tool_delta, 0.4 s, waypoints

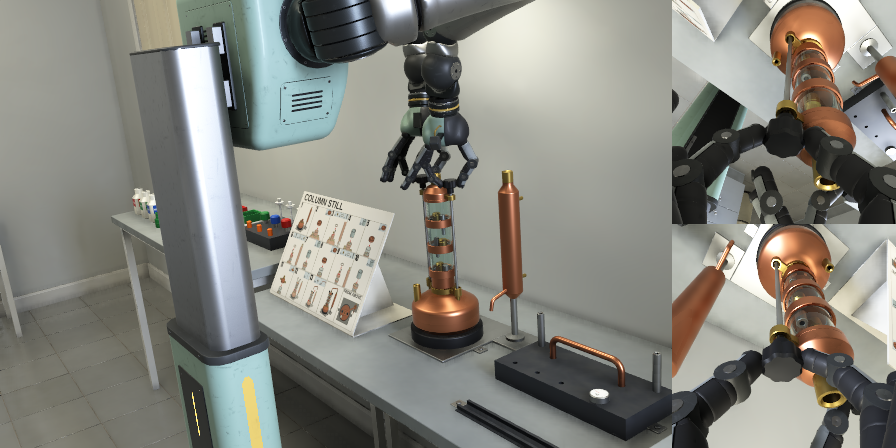R 200 310 1418, 3 98 21, -95 -3 30, 24, tips 0 -23 144, 23 89 140, 0 18 146, -23 83 143. L 154 310 1496, -10 98 -19, 94 3 -33, 24, tips 0 22 144, 23 -78 145, 0 -20 146, -23 -79 145. Base. Camera 674, -3 26 97, 99 11 0

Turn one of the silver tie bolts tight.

R501499499494501474502t500499500i500501500m500501501r500500500 L500500499495499474502t500501500i500499500m500499500r500500500 B500500500
